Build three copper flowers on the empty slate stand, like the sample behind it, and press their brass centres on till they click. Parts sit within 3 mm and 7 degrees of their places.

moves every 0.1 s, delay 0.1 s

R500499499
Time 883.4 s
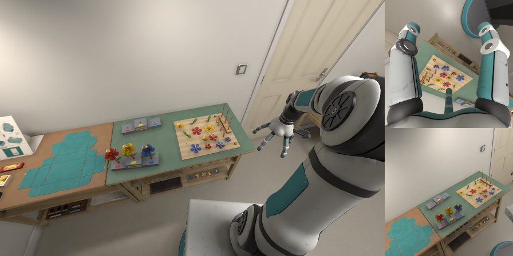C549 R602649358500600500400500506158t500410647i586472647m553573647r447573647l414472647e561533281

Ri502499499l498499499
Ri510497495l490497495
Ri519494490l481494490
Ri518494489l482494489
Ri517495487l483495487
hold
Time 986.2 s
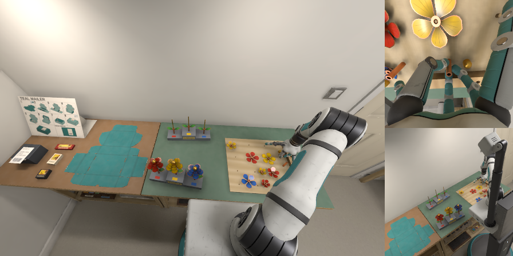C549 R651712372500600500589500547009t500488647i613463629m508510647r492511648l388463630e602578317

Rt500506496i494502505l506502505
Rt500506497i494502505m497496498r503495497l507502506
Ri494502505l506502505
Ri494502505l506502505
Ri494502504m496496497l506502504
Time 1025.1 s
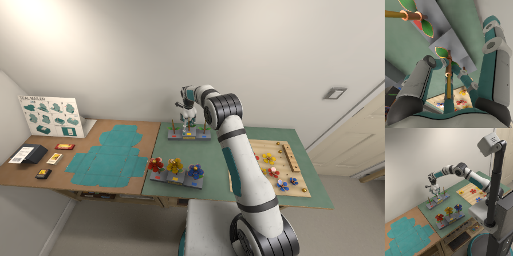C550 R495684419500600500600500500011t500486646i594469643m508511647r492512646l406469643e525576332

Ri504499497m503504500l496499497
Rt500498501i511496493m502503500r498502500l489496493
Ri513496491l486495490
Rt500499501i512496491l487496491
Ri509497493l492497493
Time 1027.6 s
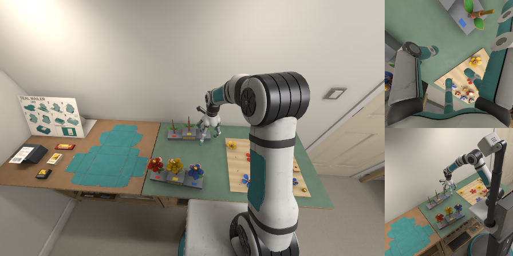C549 R530672386500600501598500480076t500454646i613463629m527537646r473537646l387463629e542544307

R537521464499506500500
R538520464500506500500
R538520464500506500500
R538520464500506499500
R537520464500506499500
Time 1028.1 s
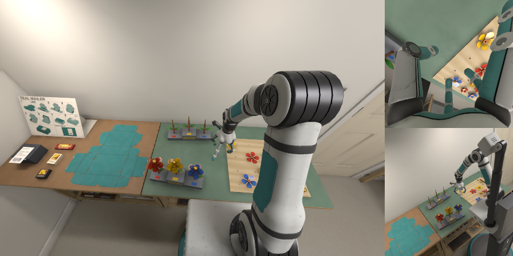C549 R550683367500600500595500469076t500454646i613463629m527537646r473537646l387463629e550541303

R537520464500505500500
R537520464500505500500
R538520464500506499500
R538521464500506499500
R537521464500506500500
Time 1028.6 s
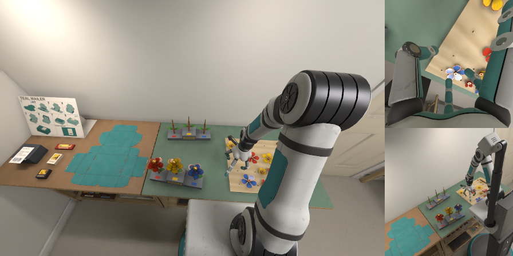C549 R570695348500600501591500459076t500454646i613463629m527537646r473537646l387463629e560541303

R537520464499506500500
R534520467499505499500
R528522472500504499500
R519521481
R510517490500501499500
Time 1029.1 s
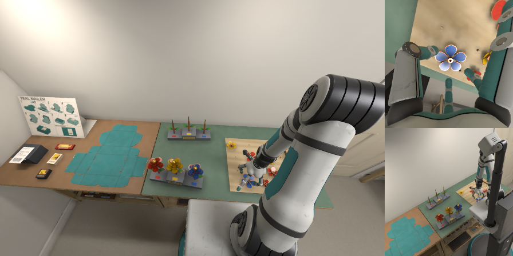C549 R586707333500600500588500452076t500454646i613463629m527537646r473537646l387463629e573547306

R503510496
R500504499
hold
hold
hold
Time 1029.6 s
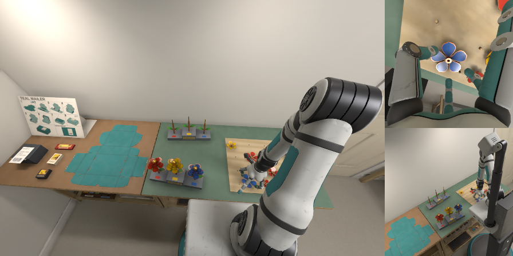C549 R587710332501600500587500452076t500454646i613463629m527537646r473537646l387463629e575549308

hold
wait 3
R499503500500501501500
R499508500
R500512499500501500500
R500513498
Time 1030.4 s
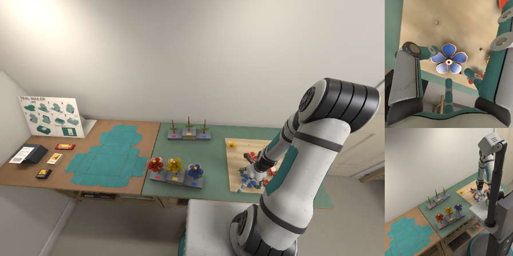C549 R587712332500600500587500451076t500454646i613463629m527537646r473537646l387463629e576551311

R500510499
R500506499
R500502499
hold
hold
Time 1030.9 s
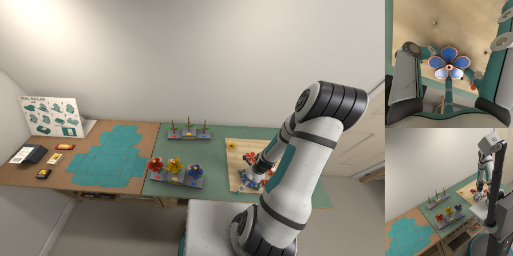C549 R587716332500600500587500450076t500454646i613463629m527537646r473537646l387463629e577554313

Rt500503500m498498500r501498500
Rt500507500m496495500r503495500
Rt500509500m494492500r505493500
Rt500510500m494491500r507491500
Rt500510500m494492500r507492500
Rt500499500m497496500r502497501
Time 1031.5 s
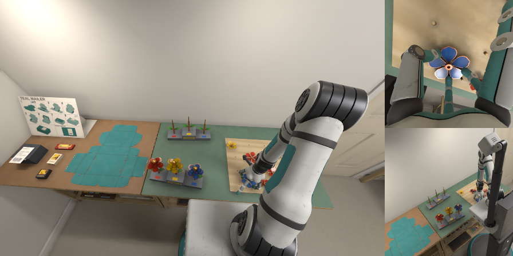C549 R587716332500600500587500450055t500465647i613463629m521529647r479529646l387463629e577554313

Rt500496500m497495500r503496500
Rt500499500m499498500r502498500
Rt500506499i499500501m498497499r502498499l501500501
Rt500509498i494502505m497496498r503497498l504501504
Rl506502506
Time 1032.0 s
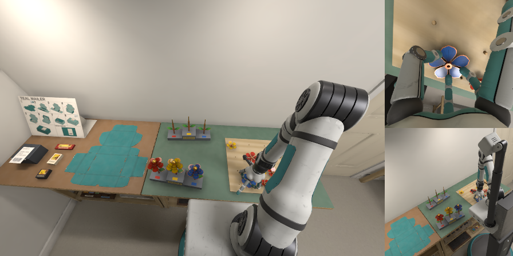C549 R587716332500600500587500450049t500468646i609464632m519526646r480526646l390464632e577553313

Ri494502505l507503506
Ri494502505l506502505
Ri494502505
Ri494502504l501500501
R500496499i494502504
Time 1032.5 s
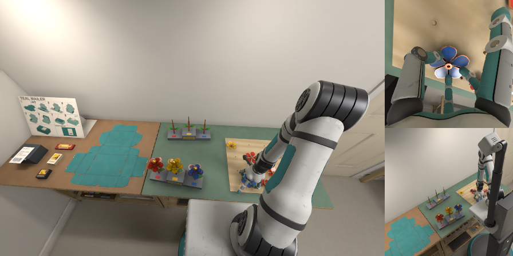C549 R587716332500600500587500450049t500468646i601467638m519526646r480526646l398467638e577553313

R500488499
R497478503500499500500i495502503
R491470510500498500500
R483469521500496500500
R476472532500494500500
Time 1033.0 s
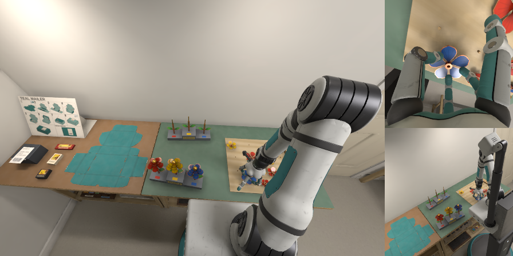C549 R583704337500600500588500453049t500468646i595469642m519526646r480526646l398467638e569545306

R471475539500494500500
R470476541500493501500
R470476541500493501500
R471476540500493501500
R471476540501493500500i498500501
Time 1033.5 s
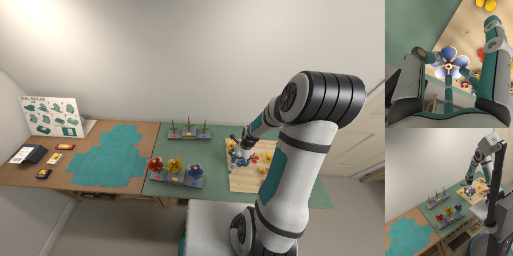C549 R567691359500600500594499465049t500468646i595469642m519526646r480526646l398467638e557542305

R471476540501493500500
R471475540500493501500
R471476540500493501500
R471476540500493501500
R471475540501493501500
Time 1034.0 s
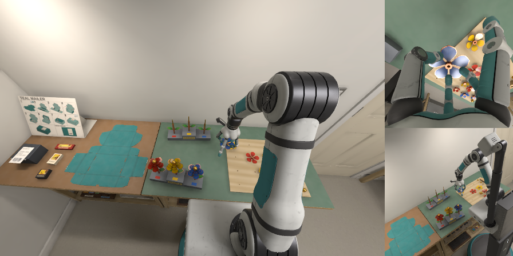C549 R551678381500600499597500478049t500468646i593469643m519526646r480526646l398467638e550544308

R471475540501493500500
R471476540500493500500
R471476540500493501500
R471476541501493501500
R473478539501493500500
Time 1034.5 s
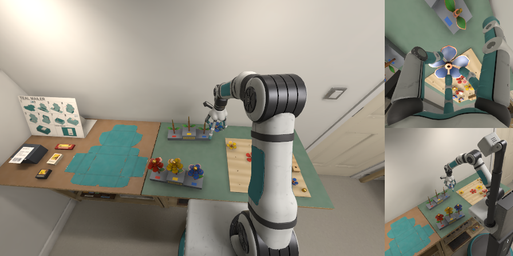C549 R534665404500600500600500491049t500468646i593469643m519526646r480526646l398467638e544551316

R474483535500494500500
R478495530500495500500
R483511524501496501500
R489520516501497501500
R496518507
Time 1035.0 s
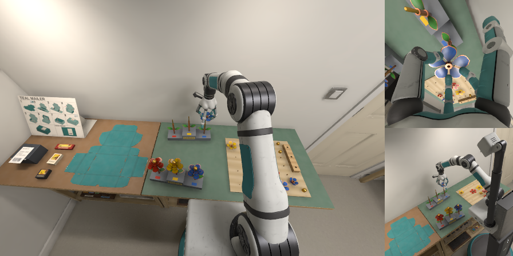C550 R523666419500600500600500500049t500468646i593469643m519526646r480526646l398467638e539562327

R500511500
hold
hold
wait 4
R502499498
hold
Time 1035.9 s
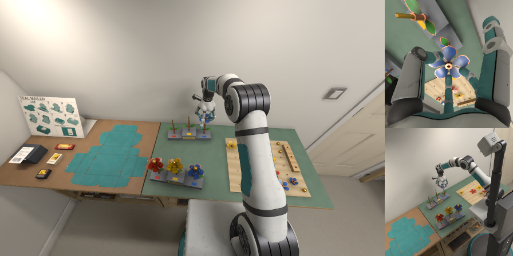C550 R523670419500600500600500500049t500468646i593469643m519526646r480526646l398467638e538563328

R502498499
hold
hold
hold
R501501498
R500503498
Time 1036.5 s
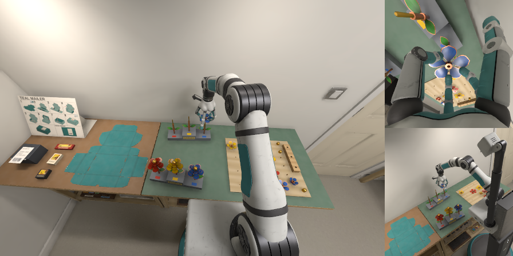C549 R523670419500600500600500500049t500468646i593469643m519526646r480526646l398467638e538563328

R500504499
R501504499
R502504499
R501504499
R501504499
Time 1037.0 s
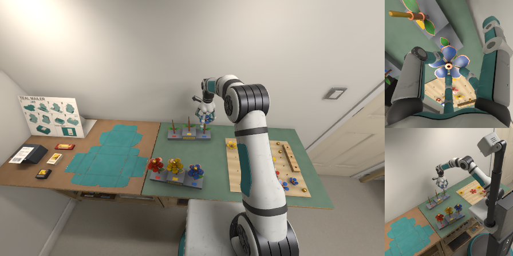C550 R523673419500600500600500500049t500468646i593469643m519526646r480526646l398467638e538565329

R501505499
R501505499
R501505499
R501504498
R501504498
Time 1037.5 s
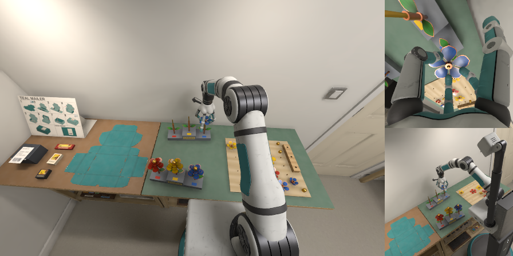C550 R523676419500600500600500500049t500468646i593469643m519526646r480526646l398467638e538566329

R501504499
R501504499
R501504499
R501504499
R501505499
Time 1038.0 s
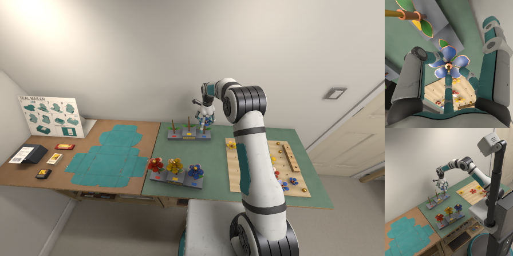C550 R523679419500600500600500500049t500468646i593469643m519526646r480526646l398467638e538567330

R501505499
R501505499
R501504499
R501503498
R501502498
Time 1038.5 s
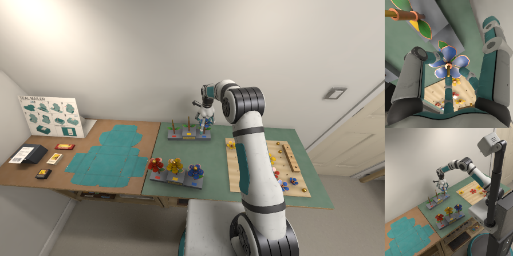C550 R523682419500600500600500500049t500468646i593469643m519526646r480526646l398467638e538569331

R501500499
hold
hold
Ri501500500
Rt500501499i505499497m499499499r501499499l498499498
Rt500496500i512496492m502503500r498503500l495498496
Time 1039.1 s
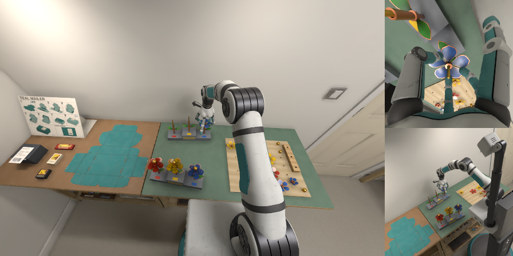C550 R523683419500600500600500500049t500468646i595469643m519526646r480526646l398467638e538569331

Rt500492501i513496491m504506500r497506501l490497492
Rt500492501i512496491m505506500r496506501l492498494
Ri510497492
Rl497499497
Ri503499497m500501500
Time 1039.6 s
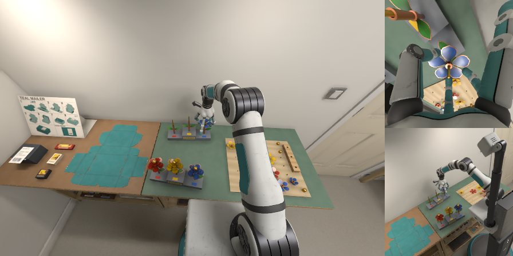C549 R523682419500600500600500500064t500460647i612464630m524532646r476532647l389464631e538569331

hold
hold
R501491499t500502500m500499500r501499500
R502482498
R507473493500502500500t500505499i497501503m498497500r503496499l503501503
R515471486500503500500t500501500i501500500m499499500r501499500l499500500
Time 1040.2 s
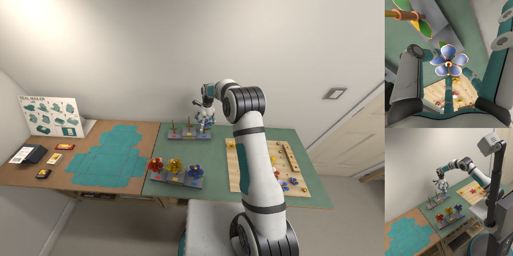C550 R524678419500600500600500500062t500462646i613463629m523532646r477532647l387463629e539565329

R524479479500504500500t500502500i500500501m499499500r501498500l501500500
R532493472500506500500t500499500i501500499r500501500l499500499
R537504468500507500500t500499500l498499498
R540510466500507500500
R541512465499507500500l497499497
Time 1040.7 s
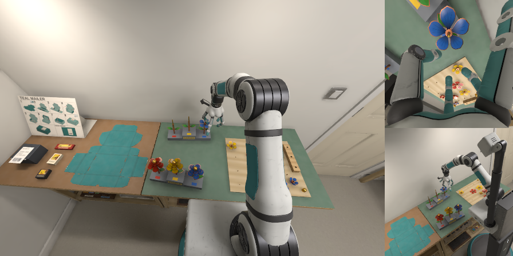C549 R541673404500600501599500488059t500463646i613464629m522530646r478531646l388463630e546553319

R541512464499508500500l499500499
R541512464500508500500
R541512464500507499500
R541512465500507499500
R540512465500508500500l498499498
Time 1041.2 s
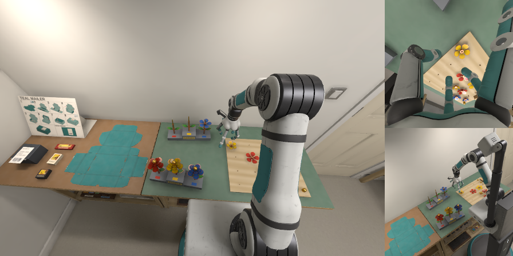C549 R560680387500600501597500476059t500462646i613464629m522530646r478531646l389464631e555547312

R540512465499508500500
R541512465499507500500
R541512465500507499500
R540512465500508499500
R540512465500508500500
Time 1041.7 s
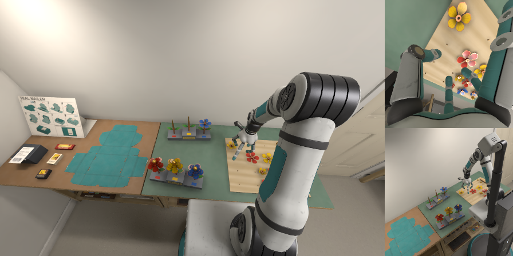C549 R582687369500600500592500462059t500462646i613464629m522530646r478531646l387463629e565545306

R541512465500508500500
R541512465500507499500
R540512464499507499500
R539512465499507499500
R540512465500508500500
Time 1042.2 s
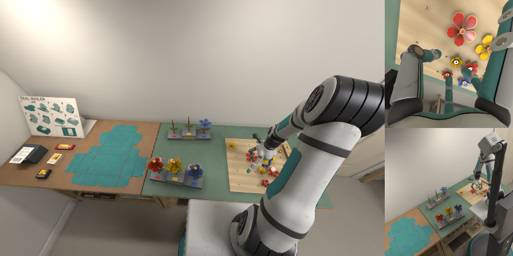C549 R604694350500600500586500449059t500462646i613464629m522530646r478531646l387463629e577546302

R540513465500508500500
R540513465500507499500
R539512465500507499500
R538512466500507499500
R532515472500506499500
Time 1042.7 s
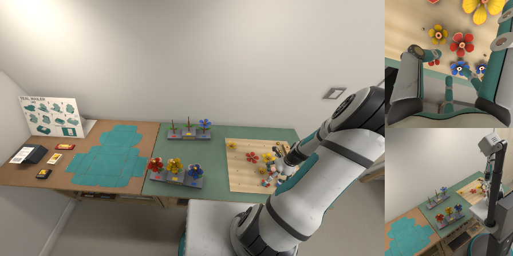C549 R625701332500600501578501437059t500462646i613464629m522530646r478531646l387463629e591550297

R523518479499505500500
R513517488
R506513495500501499500
R500507498
hold
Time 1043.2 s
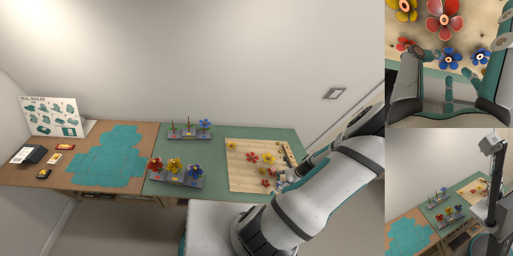C549 R634710324500600500574500433059t500462646i613464629m522530646r478531646l387463629e599555297

hold
hold
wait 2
R499499500
R498499500
hold
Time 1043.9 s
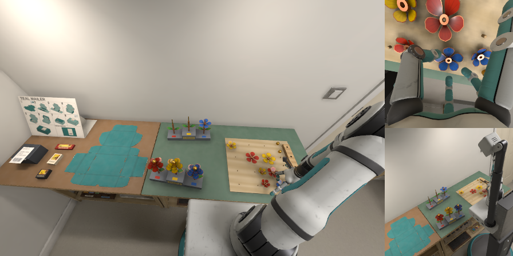C549 R634710324500600500574500433059t500462646i613464629m522530646r478531646l387463629e599555297

hold
hold
R499503500
R499506500
R500509500
R500509499500499500500
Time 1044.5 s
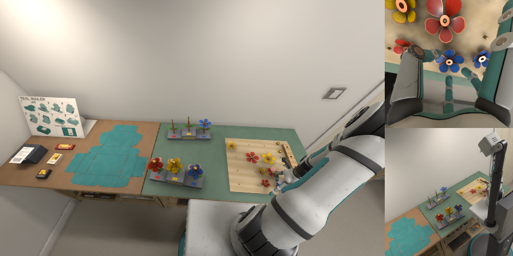C549 R634712325500600500574500433059t500462646i613464629m522530646r478531646l387463629e600557298

R500508499
R500504500
hold
R499500499
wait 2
Rt500501500r500499500
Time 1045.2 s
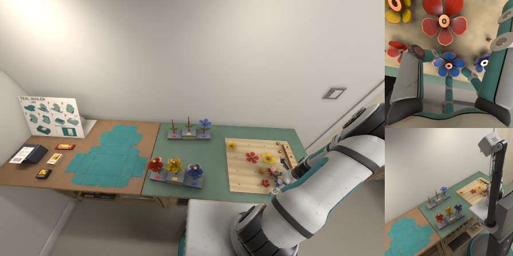C549 R634715324500600500575500434059t500463646i613464629m522530646r478531646l387463629e601559299

Rt500504500m497497500r502496500
Rt500508500m495494500r504493500
Rt500510500m494492500r506492500
Rt500501500m500499500r501500500
Rt500504499i496501503m498497499r503496499l502501502
Rt500505499i494502505m497497499l505502504
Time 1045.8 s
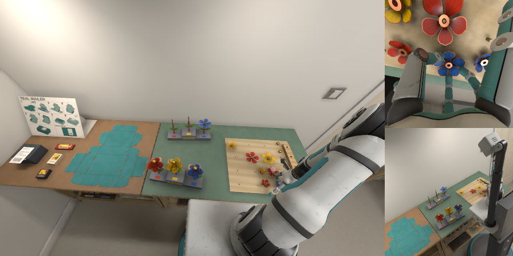C549 R634715325500600500575500434044t500471646i610464631m518525646r482525646l388464630e601559299

Rt500505499i494502505r503496499l506502505
Ri494502505l506502505
Ri494502504l506502505
Ri494502504l506502505
R499498499i495502504l505502504
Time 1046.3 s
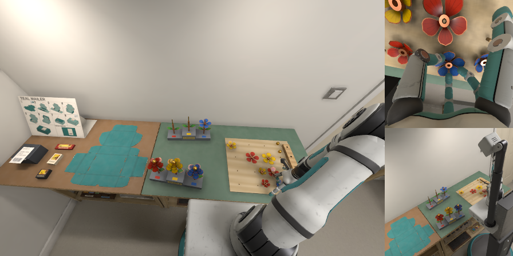C549 R634715325500600500575500434039t500474646i602467637m517523646r483523646l397466637e601559299

R499491499l503501502
R499482500i497501502l501500500
R495471504
R487466509500498500500i498500501l502501501
R476470519500495500500
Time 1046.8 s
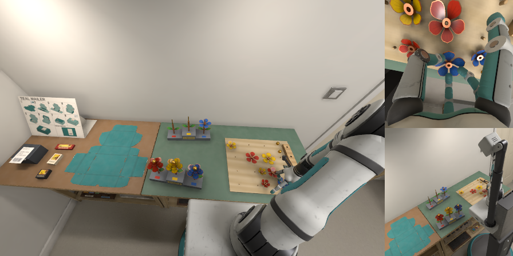C549 R631704327500600500576500434039t500474646i598468640m516523646r483523646l400467639e594551296

R466477528500494500500
R461481532500493500500
R460482534500493500500
R459483534500492501500
R459483534500492501500
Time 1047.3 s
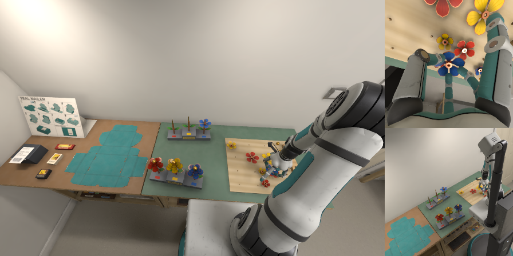C549 R611693344501600500584499445039t500474646i597468641m516523646r483523646l401468640e579545299

R459483534501493501500
R459483534501493500500
R459482534500492500500
R459482534500492501500
R460483534501492501500
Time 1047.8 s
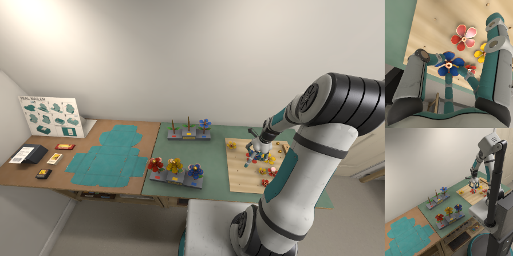C549 R589684363501600500591499457039t500474646i597468641m516523646r483523646l401468640e566542303

R460483533501493501500
R460482534500493501500
R460482534500492501500
R460483534500492500500
R460483533501493500500
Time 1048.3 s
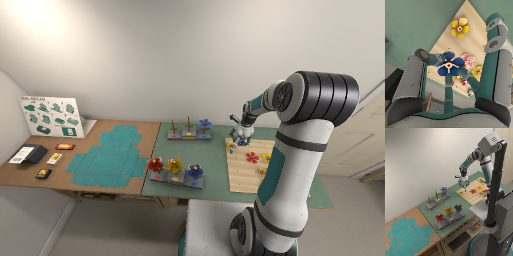C549 R567675382501600499596499471039t500474646i597468641m516523646r483523646l401468640e556544307

R460482534501493501500
R460482534500492501500
R460482534500492501500
R460483533501493501500
R460483533501493500500
